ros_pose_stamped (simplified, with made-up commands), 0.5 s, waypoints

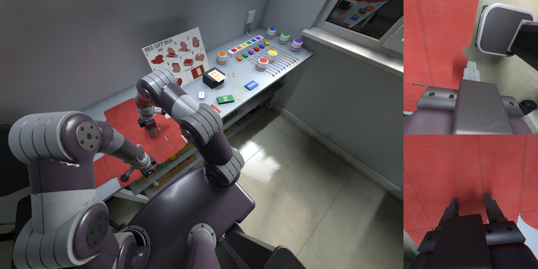R 508 -74 17, 1 21 -98, 100 -2 0, 61. L 298 31 10, -1 1 -100, -100 2 1, 0. Base. Camera -9 -42 706, 39 -32 -86, -63 -78 0
right_pose: {position: {x: 0.5079, y: -0.0736, z: 0.0174}, orientation: {x: -0.708, y: -0.698, z: -0.076, w: 0.073}}
right_gripper: {position: 0.0614}
left_pose: {position: {x: 0.2984, y: 0.0310, z: 0.0097}, orientation: {x: 0.701, y: -0.713, z: -0.006, w: 0.002}}
left_gripper: {position: 0.0000}
base: {forward: 0.0000, left: 0.0000, turn_left: 0.000}

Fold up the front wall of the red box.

right_pose: {position: {x: 0.5062, y: -0.0737, z: 0.0070}, orientation: {x: -0.707, y: -0.699, z: -0.075, w: 0.075}}
right_gripper: {position: 0.0621}
left_pose: {position: {x: 0.3260, y: 0.0297, z: 0.0607}, orientation: {x: 0.700, y: -0.714, z: -0.004, w: 0.001}}
base: {forward: 0.0000, left: -0.0001, turn_left: 0.000}
